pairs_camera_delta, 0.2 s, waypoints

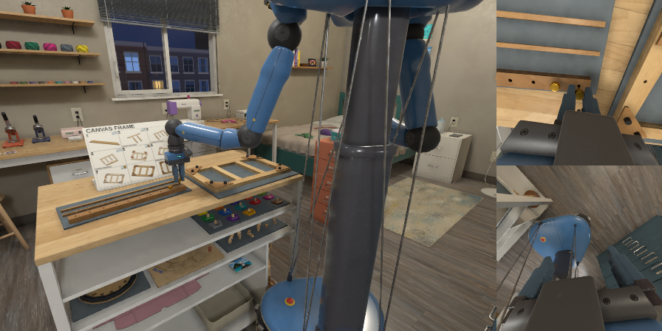R 523 -27 1215, 1 95 31, 99 -4 11, 94. L -303 57 1142, 0 95 31, 81 -19 56, 16. Base. Camera 472, -1 -95 -31

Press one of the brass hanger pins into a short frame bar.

R: position x=+0 y=+0 z=+0 rotation rx=+0.0 ry=+0.1 rz=+0.1 | L: position x=+16 y=-31 z=+5 rotation rx=+0.0 ry=+0.0 rz=-0.1 grip=-16 | base forward=+0 left=+0 turn_left=+0.0
